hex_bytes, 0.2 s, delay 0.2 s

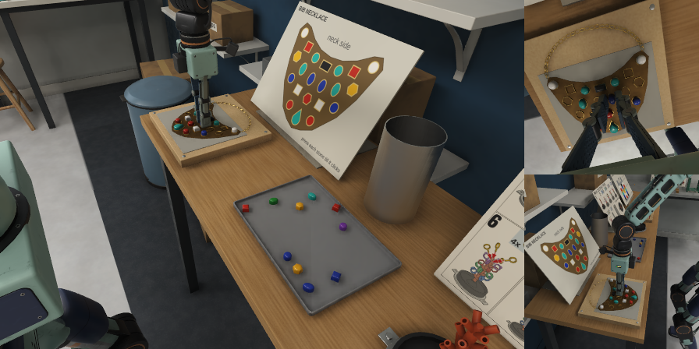R -141 439 765, 0 100 0, 49 0 -87, 16. Base. Camera 489, 1 63 77, 100 -2 0

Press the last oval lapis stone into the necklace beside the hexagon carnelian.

7FD83877980380E80FE26800800800
